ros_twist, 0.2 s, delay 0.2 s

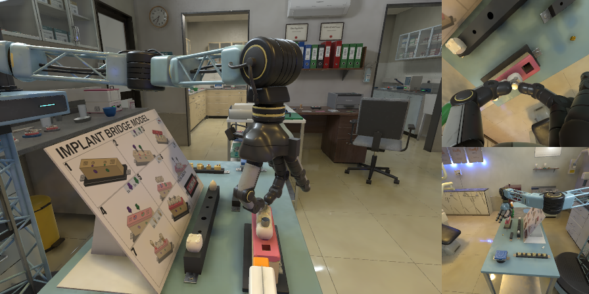R 900 -38 966, 0 0 -100, 54 84 0, 11, tips 0 -19 158, 30 125 157, 0 15 161, -30 120 161. Camera 917 -481 1224, -23 93 -29, 97 23 -1

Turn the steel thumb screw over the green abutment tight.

twist: {linear: {x: -0.003, y: -0.003, z: 0.000}, angular: {x: 0.00, y: 0.00, z: -1.36}}
gripper: {position: 0.000}
thumb: {thumb_x: 0.000, thumb_y: 0.005, thumb_z: -0.003}
index: {index_x: 0.000, index_y: -0.024, index_z: 0.018}
middle: {middle_x: 0.000, middle_y: -0.006, middle_z: -0.003}
ring: {ring_x: 0.000, ring_y: -0.018, ring_z: 0.012}
